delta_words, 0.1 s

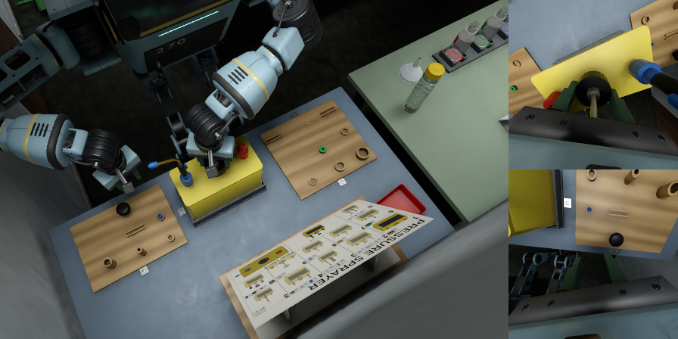R -353 979 394, 1 100 1, -66 2 -75, 40. L -109 921 425, 0 100 1, -99 0 12, 57. Base. Camera 1141, 0 92 40, 100 0 0

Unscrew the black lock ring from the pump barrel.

R near 1 tipaway 0 L left 2 near 2 ccw 29 close 10 B500500500
